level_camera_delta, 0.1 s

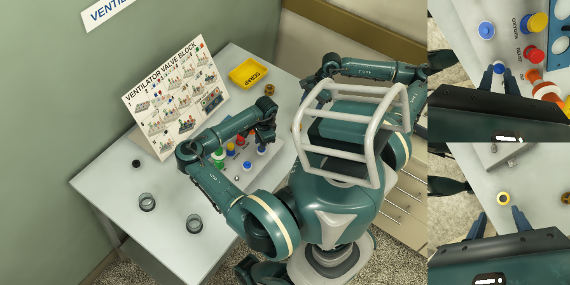R 350 1169 975, -21 97 -15, -59 -1 81, 55. L 161 1204 839, -1 100 1, -36 -1 93, 24. Base. Camera 1299, 0 82 58, 100 1 0

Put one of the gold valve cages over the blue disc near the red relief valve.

R483533503500500500510 L474485468499495500500 B500500500
